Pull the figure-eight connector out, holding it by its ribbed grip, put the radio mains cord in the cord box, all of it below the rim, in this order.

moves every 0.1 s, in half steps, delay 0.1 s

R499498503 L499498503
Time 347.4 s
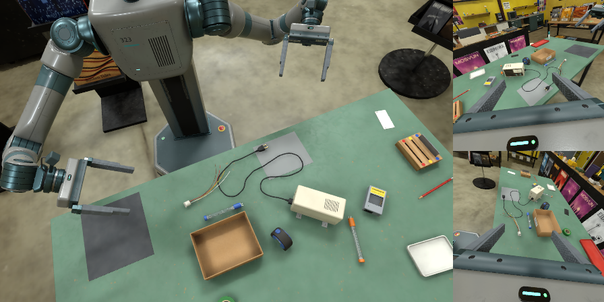C562 R415681314583556503513486402128e306691357 L549674407479540411403500523128e535711514

B504498506
B514494520
B528490537
B539487551
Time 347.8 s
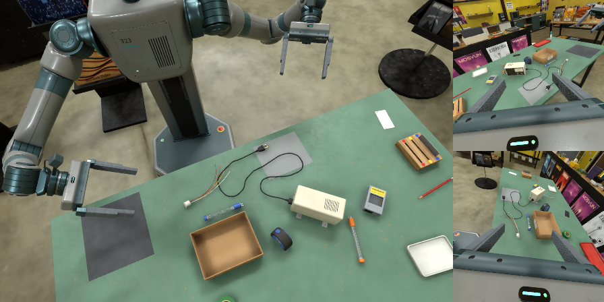C562 R423680309583556508519485403128e311691344 L551674411484540410401500517128e531711515

L497500490 B545485559
B545484560
B540486555
B530489543
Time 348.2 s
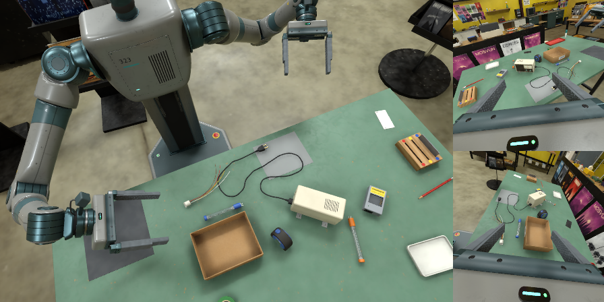C562 R447681291580556523536486408128e330691308 L555674413500541409400500500128e517711515

B518494525
R497494508
hold
hold
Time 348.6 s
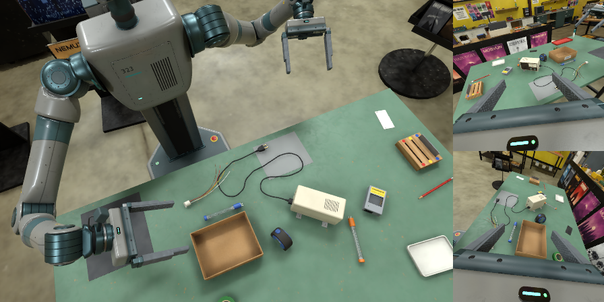C562 R453680289579556526540486409128e336691300 L557674416504540409400500495128e514711515

hold
hold
hold
hold
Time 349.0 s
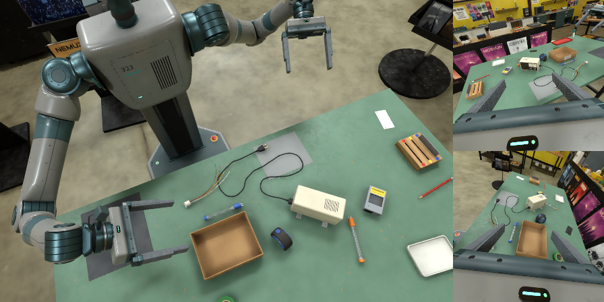C562 R453681288579556526540486409128e336691300 L557674415504540409400500495128e514711515

hold
hold
hold
hold
R516502510501504502494 L501504493504506498494
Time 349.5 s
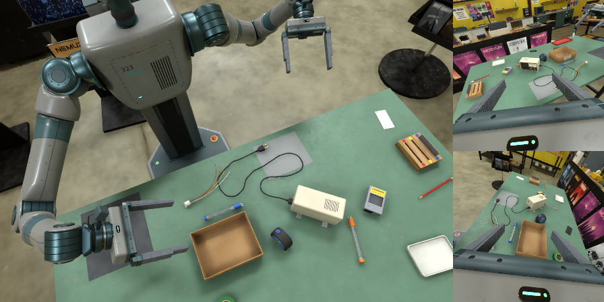C562 R453680289579556526540486409128e336691300 L557674415504540409400500495128e514711515

R536504520502510504482 L501512484507514497482
R567510534502516508500 L500524467512524492500
R592514542503522512487 L494534452515532490486
R607520551504526513500 L480542436517538490500
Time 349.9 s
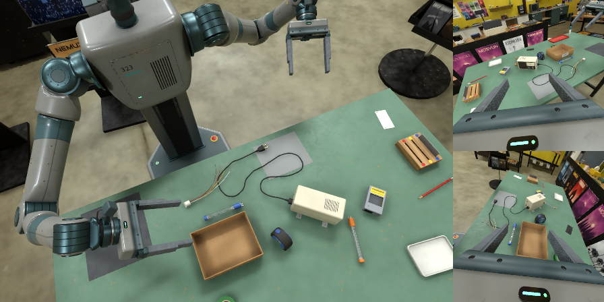C562 R461682292578558521534488407098e343691298 L557676411497544410400503505097e521708513

R613522554504530513486 L468546429519540489487
R614526556503530512500 L457550425519542489500
R613526554503530512487 L448552425521542488487
R612532553506530513500e634512506 L442556426521542488500
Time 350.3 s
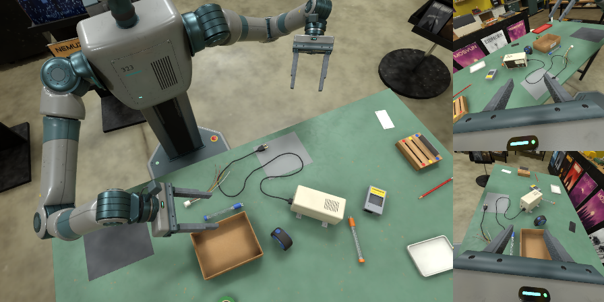C562 R481687301576564510519493402071e363692296 L552685399479555419405507530071e535702508

R612534553506530513487 L438560428521542488487
R611542551504530513500 L435566434520542486500
R610546549504530513489 L431570440518542487489e582430454
R607554546504530513500 L428574448518542487500
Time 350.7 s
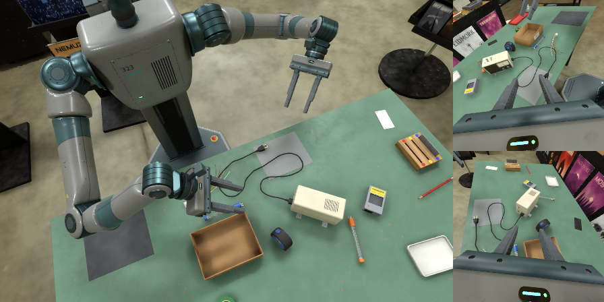C562 R501693310571571499501497400046e386693299 L542696386464566434416508554046e549692501

R601562544504530513500 L425576456519542489500
R594570539504530513500 L428578466519540489500
R585576533503528512500 L431576478519538489500
R564572522503524510500 L446566488515532490500
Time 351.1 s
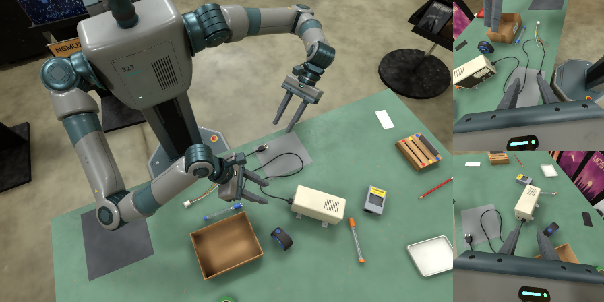C562 R517703317565576490486499401046e402695305 L531708379455575451431506572046e560681494

R543560515502518508500 L462552494510526493500
R526550508501514506500 L475540499508520494500
R521546507503512505500 L482536500506516495500
R520546504503512505500 L487536500506516495500
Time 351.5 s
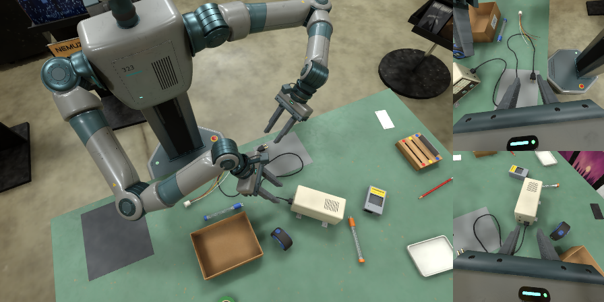C562 R527714320558580484474500403046e413697312 L524719377452580465444503583046e570666484

R519548502502512504500 L488536499506516495500
R513544500500512504500 L488534499506514495500
R507528501 L490522498505510497500
R501512502
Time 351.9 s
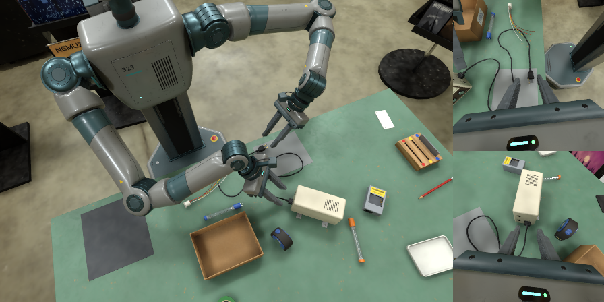C562 R531724320554582480466500406046e417700317 L522726377451583474453500588046e572671477

hold
hold
hold
hold
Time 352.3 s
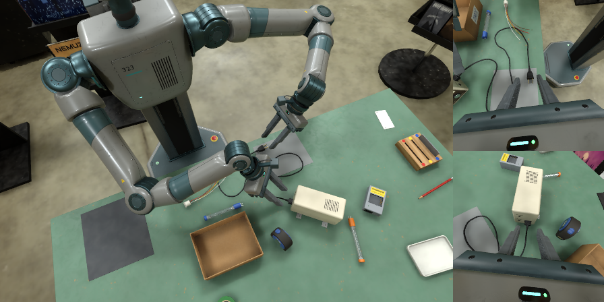C562 R531725320554582480466500406046e417700317 L522727376451584475455500589046e571672476

hold
L496496502
R496496502 L495496503
R496494502
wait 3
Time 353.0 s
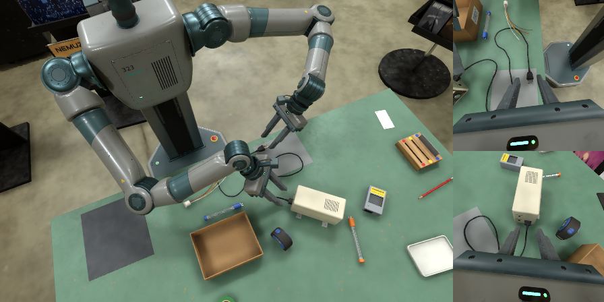C562 R530724320554582480465500406046e417700317 L521727376451584475455500589046e572672476

R506512499502500499497 L489512501499504498497
R517526498502500499494 L481526498499506498500
R524538495 L475536494499508498500
R526538494500498500492 L476538492499508498495
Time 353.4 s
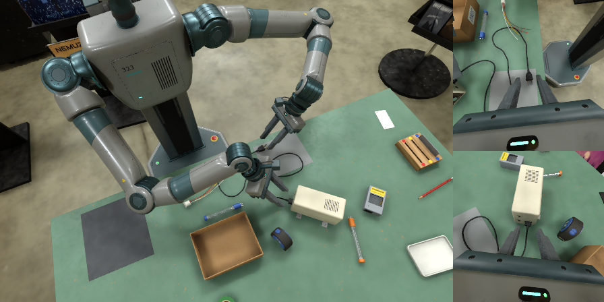C562 R533728320554582481465501406042e418701318 L519730376451584477457500590043e571677474

R524534495 L477536493
R520528495 L477530493500502500500
R512518497 L485518496
hold
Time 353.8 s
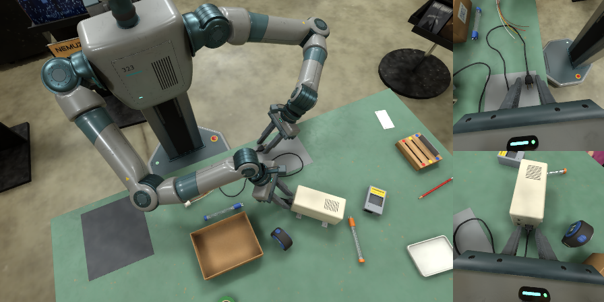C562 R537734319554582481466500406038e420702320 L516736375450584478459500591038e569684472

L496500500
R499498503499500498462 L496498500500500500462
hold
L498498501
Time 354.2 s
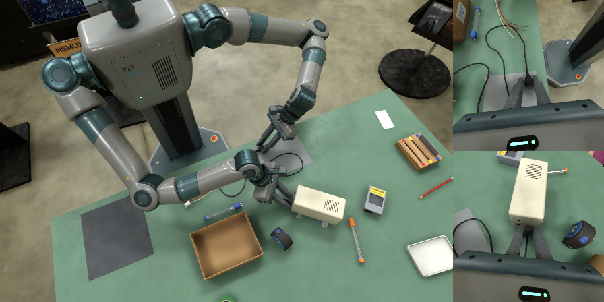C562 R537734319554582481466500406019e420702320 L515736374450584478459500591022e569684472

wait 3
R490496503
R485496505
R473496509
R462496514
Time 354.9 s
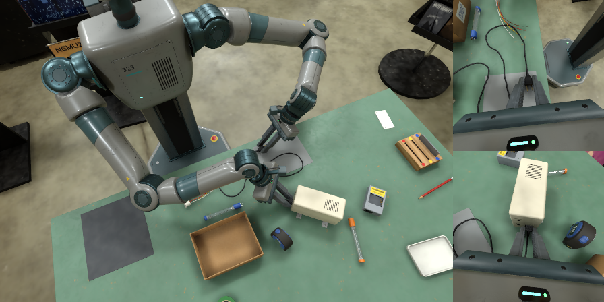C562 R537734319555581481466500406019e419703320 L516736374450584478459500591022e569684472

R453496518501500502500e475520499
R451496519
R468496511
R487500504
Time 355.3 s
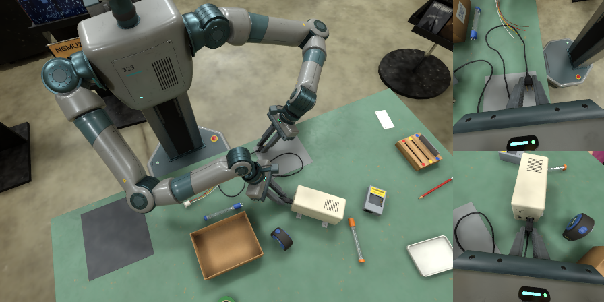C562 R530734321555582481466500406019e414706319 L515736375450584478459500591022e569684472

hold
hold
hold
hold
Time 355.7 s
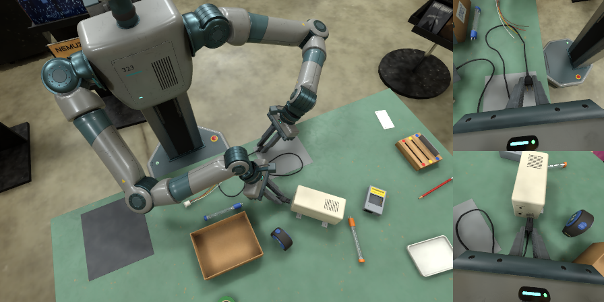C562 R530734321554582481466500406019e414706319 L515736375450584478459500591022e569684472

R498474501 L507478501
R498450501 L518456500
R498420501 L528428498
R496404500 L530412499
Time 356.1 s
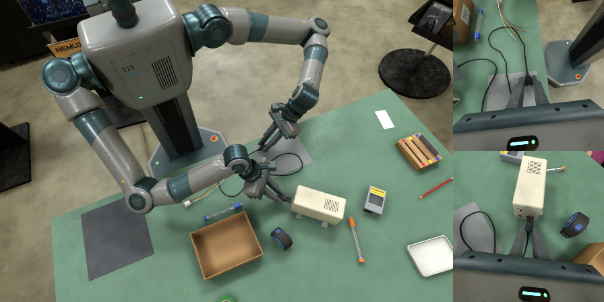C562 R530727321554582481466500406019e416703318 L518731374451584478459500591022e570680472

R495388498 L529396495
R494380496499498498500 L523388493500498500500
R492372493500496496500 L514376489500496500500
R492366493499494494500 L506368488500494500500
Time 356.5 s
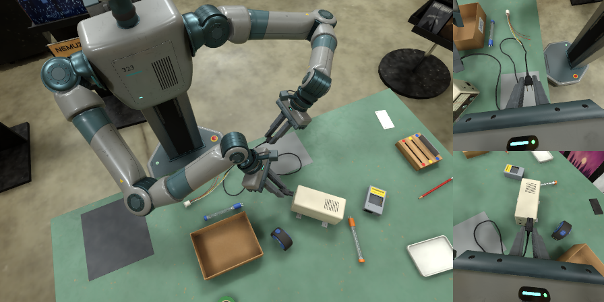C562 R529711321555582481467500406019e419695315 L523715373451584477458500591022e573673471

R489362492499494494500 L496364487500494500500
R489362492497494495500e510406462 L490362485500494500500
R489362492497494495500e509400463 L485362483501494502500
R489362490497494495500 L485360483501494502500
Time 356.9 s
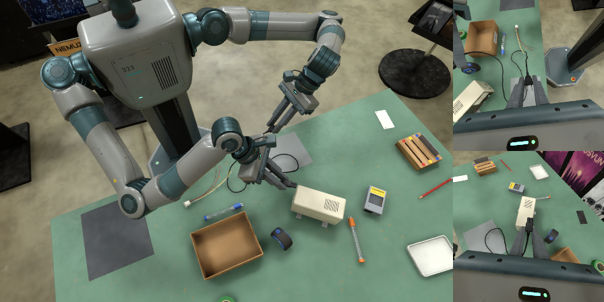C562 R528687319558579482470501405019e421682309 L523691371452584475455501589022e576668463

R489362490499494494500 L484360481499494503500
R489362490498494492500 L484360481498494501500
R486362489498494492500 L483362479500494500500
R483364488498494492500 L484362477500494500500
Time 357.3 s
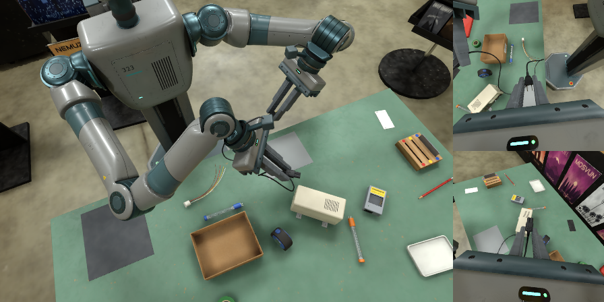C562 R526661317562576484474501403019e423662303 L521665367453584473451500587022e580663442

R478366482498494492500 L487364469500494500500
R472370474498494492500e481404478 L489366459500494500500
R466374466498494492500e466408472 L489372445500494500500e494410405
R458380458498494492500e475440481 L489378432500492500500e491390431
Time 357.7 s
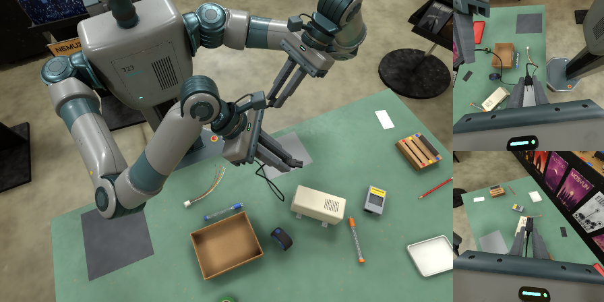C562 R523638313566574485477501403019e420646300 L519642360454584472448500585022e579651422

R448390452498494492500e459436480 L492388419e489380450
R442400444497494495500 L496396409497494499500e483384455
R436412436497496495500 L501410395496494500500e476392456
R430424429499496494500 L502422384496494500500e470398452
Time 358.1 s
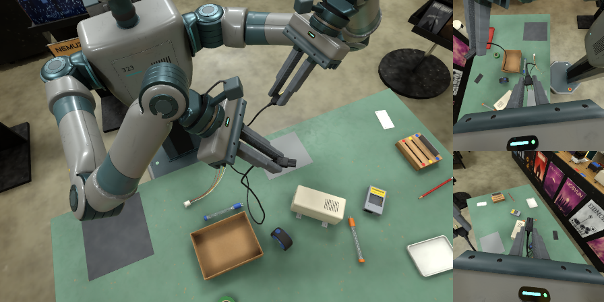C562 R515622304569571487481501402019e415638297 L519625347455585472446499584022e578634415

R426438425 L506434375496494500500e462418436
R422446422498496496500 L508444370497494499500e455434420
R419456419 L507454368497494499500e449438418
R418460417498498496500 L509460367497494499500e444442416
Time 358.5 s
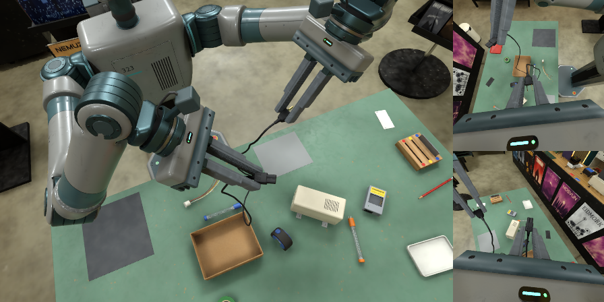C562 R501611289571569488483501401019e402632292 L521613323455584470443499582022e569615400

R420464421498498496500 L508464370e438448417
R423466424498498496500 L509468376497494499500e431454413
R432470433498498496500 L509472389e431460416
R442476444 L508478405
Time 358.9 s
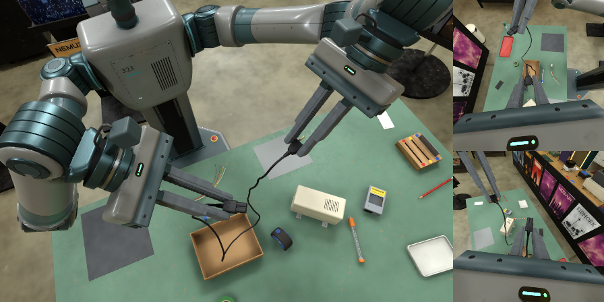C562 R488606275573568489485500401019e392630289 L522607301456584469441499581022e558606386

R454482460499498498500 L505482427
R466486472 L503488447496498497500
R480490485
L501498488497498499500
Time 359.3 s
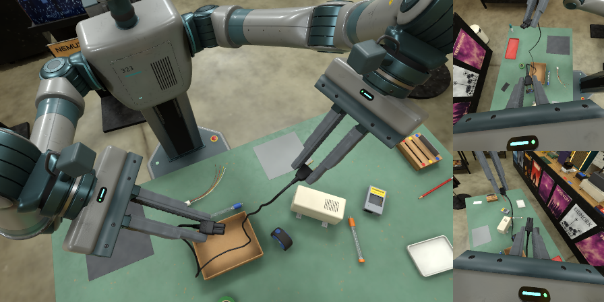C562 R482603269573567490486500401019e387628288 L523604291457584468441500580022e550601378

hold
hold
R498498501
hold
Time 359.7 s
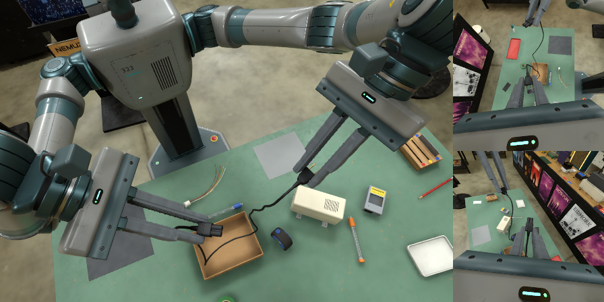C562 R482603269573567489486500401019e387628288 L524604290457584467440500580022e550602378

hold
hold
hold
hold
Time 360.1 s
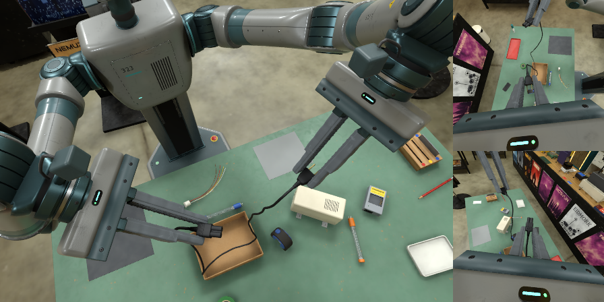C562 R482603269573567489485500401019e387628288 L524604290457584467440500580022e550602378

hold
hold
hold
hold
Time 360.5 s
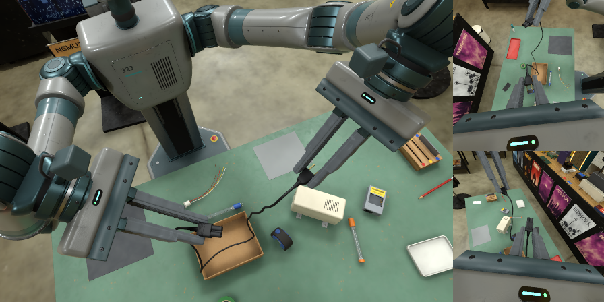C562 R482603269573567489486500401019e387628288 L524605290457584467440500580022e550602378

hold
hold
hold
hold
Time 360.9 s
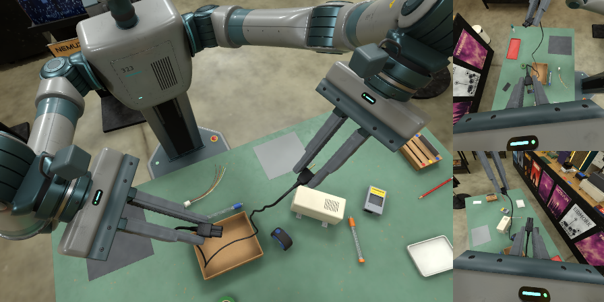C562 R482603269573567489486500401019e387628288 L524605290457584467440500580022e550602378

hold
hold
hold
hold
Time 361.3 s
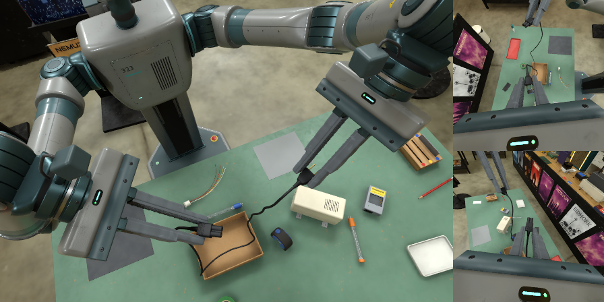C562 R482603269573567489486500401019e387628288 L524605290457584467440500580022e550602378

hold
hold
hold
hold
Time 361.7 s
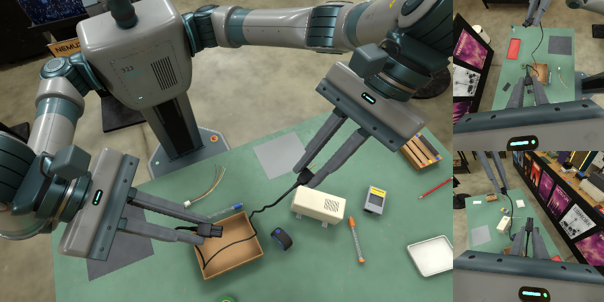C562 R482603269573567489486500401019e387628288 L524604290457584467440500580022e550602378

R498518501 L498518501
R498540501 L499540498
R499574498 L501574493
R499600498 L504600489501500502500
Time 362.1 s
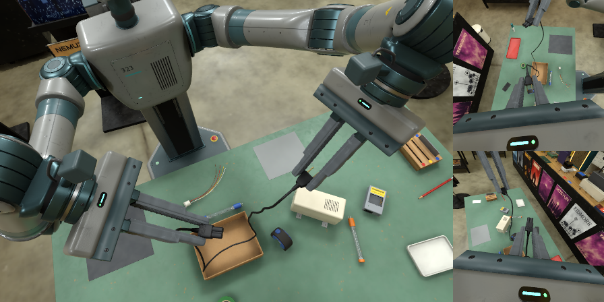C562 R482609269573567489485500401019e386633287 L524611289457584467440501580022e553606379

R494618505 L498618487
R485622519500498500500e470618497 L493624490
R470610543e462612500 L480620492
R454596566 L471610496
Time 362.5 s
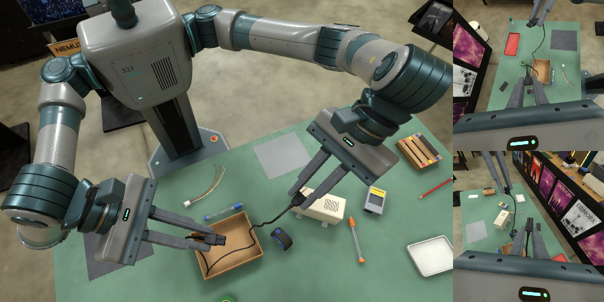C562 R480630271574567489486500401019e380652286 L523632287456584467440500580022e560620381

R442576586 L461594497
R434562598 L452580497
R431554600 L440578487500502500500
R432552593e435544507 L430582474500506500500
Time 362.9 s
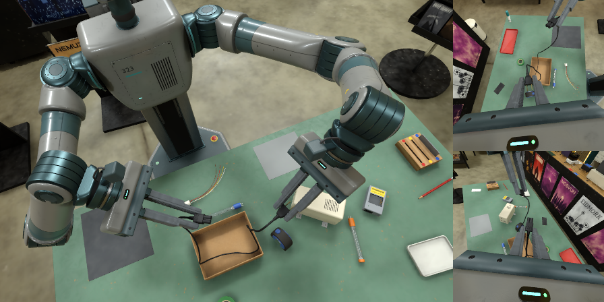C562 R470642286574566488485499401019e370665287 L516647285457584467440500580022e562630381

R438548574503498501500e426528507 L420584459500510500500
R445542556e430522507 L416582445500514500500
R453538540e444522509 L415580439500516500500
R459532531 L419580437500518500500
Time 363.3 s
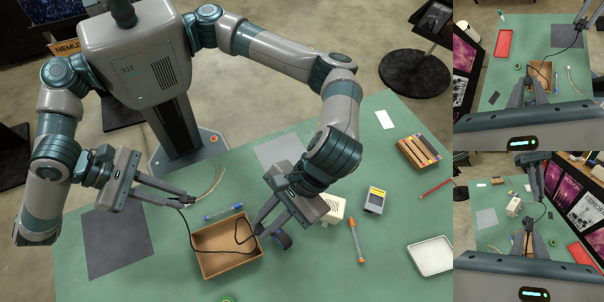C562 R461649296574567489486500401019e360668287 L504660278455584471445500584022e558636375

R466528525 L428588439498518501500
R470524521 L442598444497516499500
R479518517 L463612456500516496500
R487510511 L483620468502514495500
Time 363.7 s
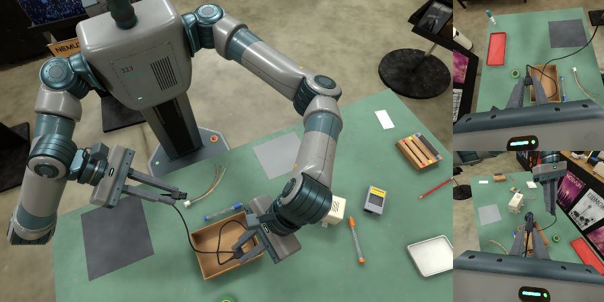C562 R455655300574567490486500401019e352673289 L491679266452584477456499590022e546645362

R495504507 L500626487501512493500
L511630508501512493500
L511626532501508493500
L508618554503504492500
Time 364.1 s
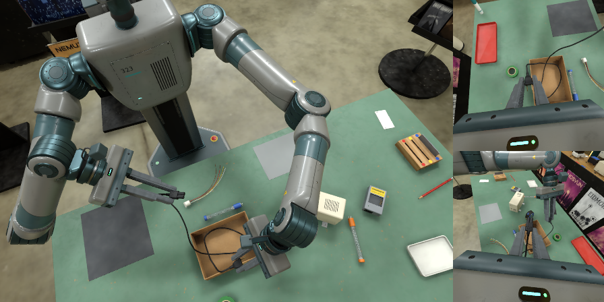C562 R454656300574567490486500401019e351673290 L492702266454587481463500593022e544656361

L499612567
L492606571503500496500
R499498503 L488598557
L486588540
